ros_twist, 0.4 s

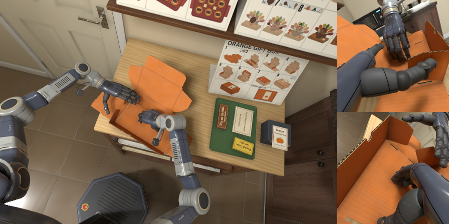R 515 -10 926, 1 1 -100, 5 100 1, 79, tips 15 -1 124, 21 93 126, 4 93 125, -12 95 122, -28 95 107. L 538 165 947, -13 -46 -88, -25 87 -42, 96, tips 97 -31 89, 27 -143 97, 4 -153 102, -17 -144 98, -39 -118 91. Base. Camera 269 -149 1876, 35 9 -93, 47 -88 9

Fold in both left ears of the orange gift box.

right_twist: {linear: {x: 0.000, y: -0.001, z: 0.000}, angular: {x: 0.00, y: 0.00, z: 0.00}}
right_gripper: {position: 0.078}
right_thumb: {thumb_x: 0.000, thumb_y: 0.000, thumb_z: 0.000}
right_index: {index_x: 0.000, index_y: 0.000, index_z: 0.000}
right_middle: {middle_x: 0.000, middle_y: 0.000, middle_z: 0.000}
right_ring: {ring_x: 0.000, ring_y: 0.000, ring_z: 0.000}
right_little: {little_x: 0.000, little_y: 0.000, little_z: 0.000}
left_twist: {linear: {x: -0.035, y: -0.024, z: -0.046}, angular: {x: 0.00, y: 0.01, z: 0.01}}
left_gripper: {position: 0.096}
left_thumb: {thumb_x: 0.000, thumb_y: 0.000, thumb_z: 0.000}
left_index: {index_x: 0.000, index_y: 0.000, index_z: 0.000}
left_middle: {middle_x: 0.000, middle_y: 0.000, middle_z: 0.000}
left_ring: {ring_x: 0.000, ring_y: 0.000, ring_z: 0.000}
left_little: {little_x: 0.000, little_y: 0.000, little_z: 0.000}
cmd_vel: {linear: {x: 0.000, y: 0.000}, angular: {z: 0.000}}
